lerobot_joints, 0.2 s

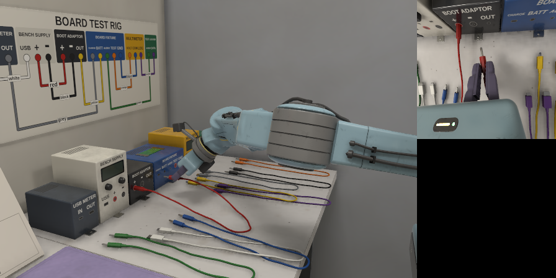R joints -40 77 -81 96 -36 -76 -57, 742 14 72, 69 12 -71, 18 -98 0, 9. Torso joints 461. Base. Camera 279 797 393, 42 -88 -24, -90 -43 0
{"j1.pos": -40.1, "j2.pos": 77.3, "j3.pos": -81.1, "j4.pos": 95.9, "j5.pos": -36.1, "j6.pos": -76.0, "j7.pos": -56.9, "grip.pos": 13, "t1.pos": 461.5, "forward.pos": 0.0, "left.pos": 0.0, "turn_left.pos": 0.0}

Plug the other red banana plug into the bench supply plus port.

{"j1.pos": -46.0, "j2.pos": 78.4, "j3.pos": -82.9, "j4.pos": 94.1, "j5.pos": -40.7, "j6.pos": -69.5, "j7.pos": -49.0, "grip.pos": 0, "t1.pos": 461.2, "forward.pos": 0.0, "left.pos": 0.2, "turn_left.pos": 0.0}
